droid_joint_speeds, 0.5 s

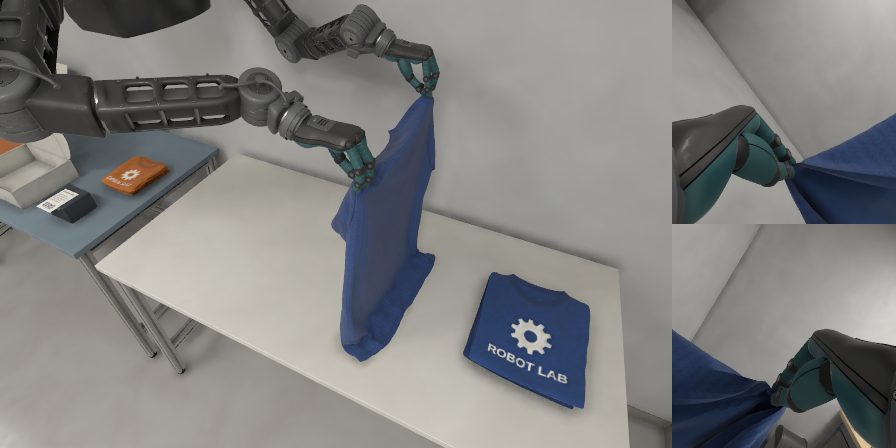R joints 56 52 -70 99 8 -46 73, 689 -244 1351, 49 1 -87, 87 0 49, 0, tips 17 40 125, 22 52 126, 8 51 126, -12 47 121. L joints 29 15 -29 96 -8 -56 36, 693 136 1359, 50 0 -87, -87 0 -50, 0, tips 16 -44 124, 22 -53 127, 4 -46 124, -13 -47 122. Torso joints 751. Base. Camera 884 -741 1745, -32 65 -69, 90 44 0

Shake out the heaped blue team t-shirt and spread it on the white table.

[-0.03, 0.02, -0.04, 0.03, -0.02, 0.00, 0.06, 1.00, 0.000, 0.000, 0.000, 0.000, 0.000, 0.000, 0.000, 0.000, 0.000, 0.000, 0.000, 0.000, -0.07, 0.01, 0.00, 0.03, -0.01, 0.01, 0.02, 1.00, 0.000, 0.000, 0.000, 0.000, 0.000, 0.000, 0.000, 0.000, 0.000, 0.000, 0.000, 0.000, -0.001, 0.000, 0.000, 0.000]
